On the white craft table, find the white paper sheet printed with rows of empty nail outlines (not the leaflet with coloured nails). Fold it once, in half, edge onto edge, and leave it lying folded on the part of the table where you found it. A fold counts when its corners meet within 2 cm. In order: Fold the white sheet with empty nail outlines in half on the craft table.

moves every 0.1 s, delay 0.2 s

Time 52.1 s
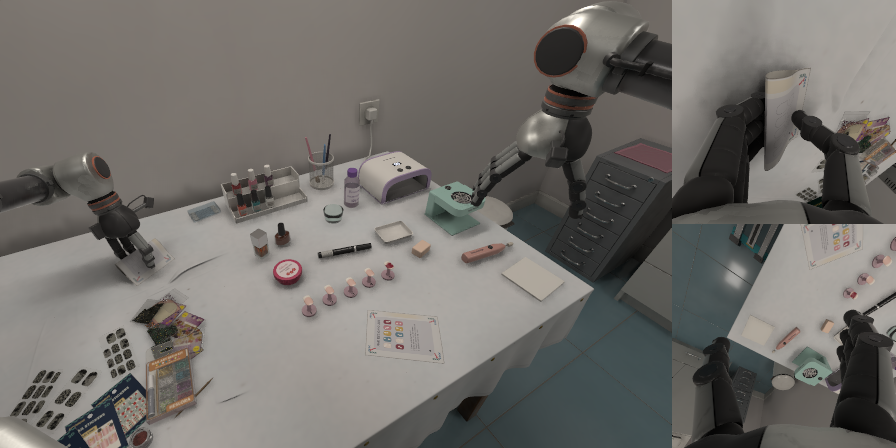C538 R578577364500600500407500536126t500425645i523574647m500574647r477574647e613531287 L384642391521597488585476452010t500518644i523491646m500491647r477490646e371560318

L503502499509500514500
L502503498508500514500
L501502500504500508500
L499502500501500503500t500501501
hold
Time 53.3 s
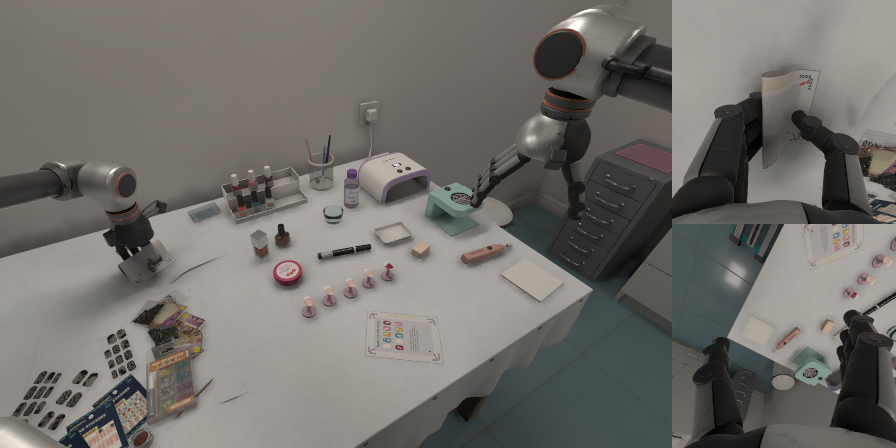C538 R578578364500600500407500536126t500425645i523574647m500574647r477574647e613532287 L384643391494600504587507451013t500518644i523488647m500488647r477487647e367557314

Li500495501m500495501r500495501
Li500495501m500495501r500495501
Li500495501m500495501r500495501
Li500495501m500495501r500495501
Li500495501m500495501r500495501
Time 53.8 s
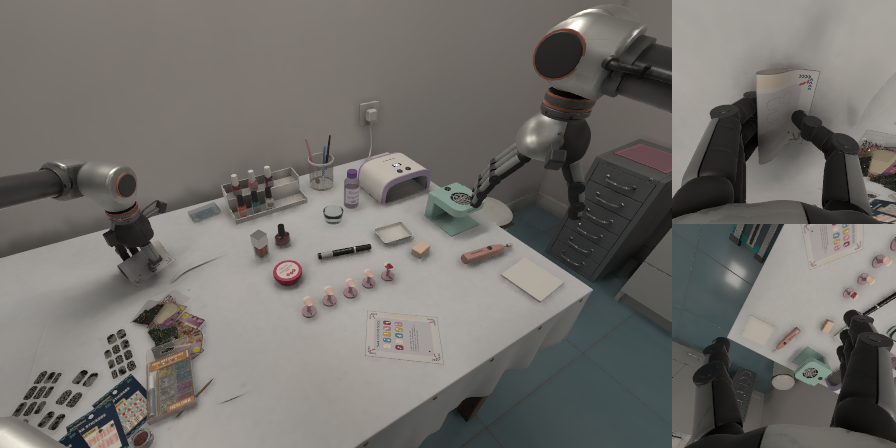C538 R578578364500600500407500536126t500425645i523574647m500574647r477574647e613532287 L384643391494600504587507451019t500518644i523482649m500481649r477481649e367557314

Li500495501m500495501r500495501
Li500482502m500482502r500482502
L500503500502500503500i500482502m500482502r500482502
L501502499504500507500i500482501m500482501r500482501
L501502499504500508500i500483499m500483499r500483499
L501502499504500509500i500486498m500487498r500487498
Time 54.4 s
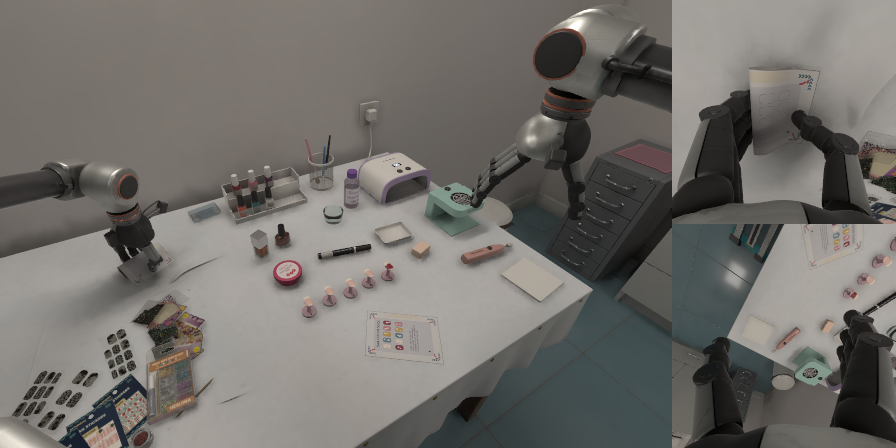C538 R578578364500600500407500536126t500425645i523574647m500574647r477574647e613532287 L384643391490599506587512451037t500518644i523464652m500463652r477463652e367557313

L501502499505500509500i500487498m500488498r500488498
L501502499505500509500i500488497m500489497r500489497
L501502499505500509500i500488497m500489497r500489497
L501502499504500509500i500491497m500491497r500491497
L500502500502500506500
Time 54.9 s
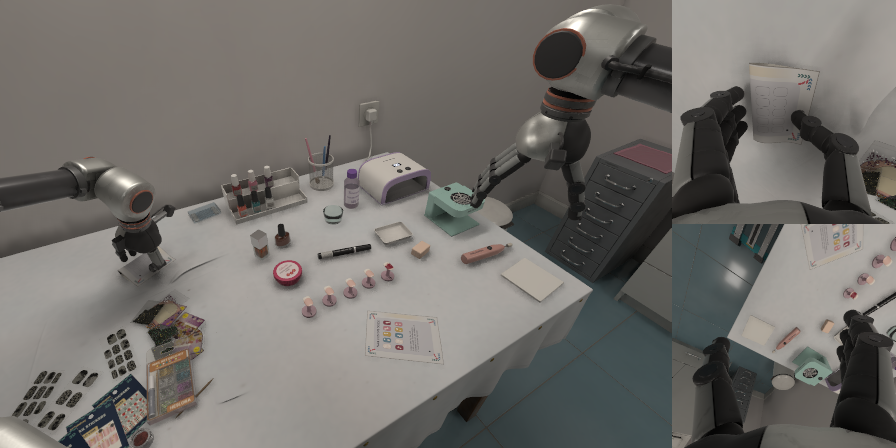C538 R578578364500600500407500536126t500425645i523574647m500574647r477574647e613532287 L385642390472595517582532454056t500517644i523443649m500443649r477443649e366556312

hold
hold
hold
Li500514501m500514501r500514501
Li500516502m500516502r500516502
Li500516501m500515501r500515501
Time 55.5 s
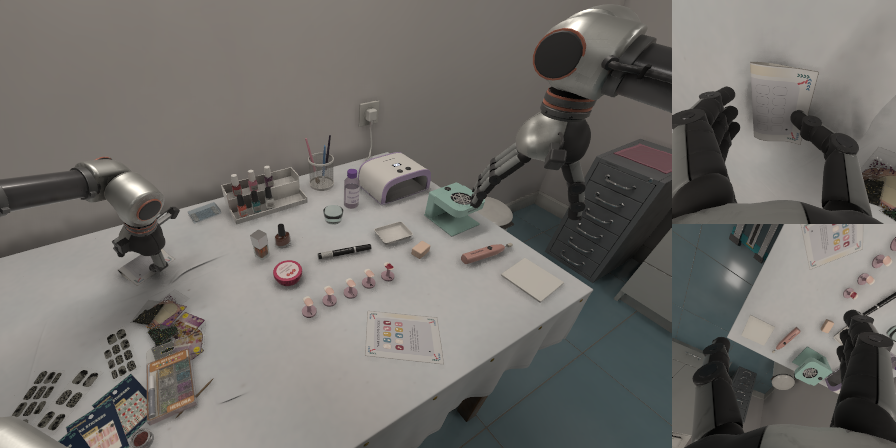C538 R578578364500600500407500536126t500425645i523574647m500574647r477574647e613532287 L385642390467593519581538454059t500517644i523440647m500440647r477440647e367555313

Li500512500m500511500r500512500
Li500508499m500508499r500508499
Li500506499m500507499r500507499
Li500503499m500504499r500504499
hold
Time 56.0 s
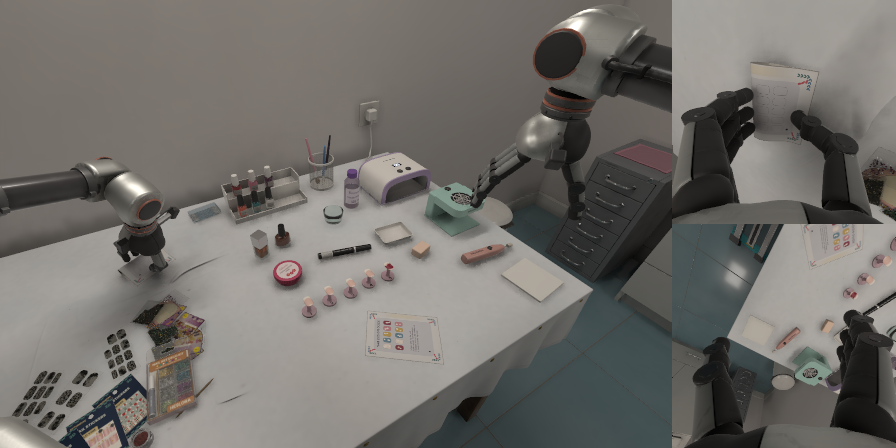C538 R578578364500600500407500536126t500425645i523574647m500574647r477574647e613532287 L385642390467593519581538454042t500517644i523458648m500458648r477458648e367555313

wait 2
L498503499496500495500
L497504500493500490500
L496504501492499488500
L495504502492500487500
L495505502492500487500
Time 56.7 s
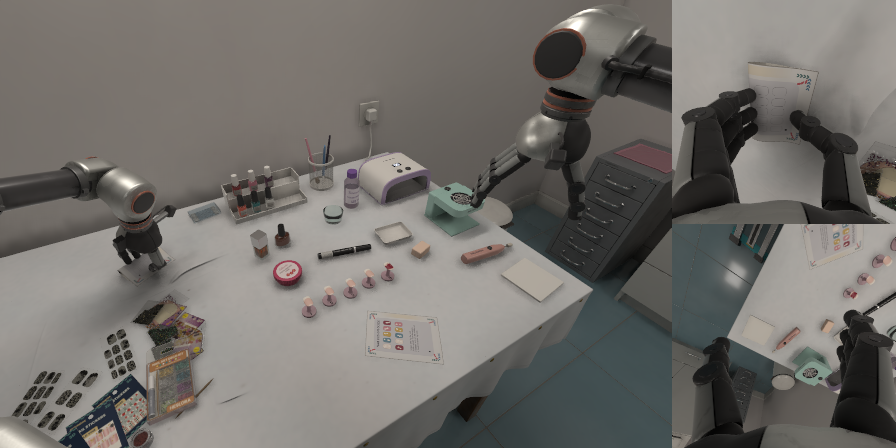C538 R578578364500600500407500536126t500425645i523574647m500574647r477574647e613532287 L385643390476596513584527452038t500516644i523461647m500461647r477461647e366556313

L496505501493500488500
L496505501493500488500
L496505501493500488500
L497504501495500492500
hold
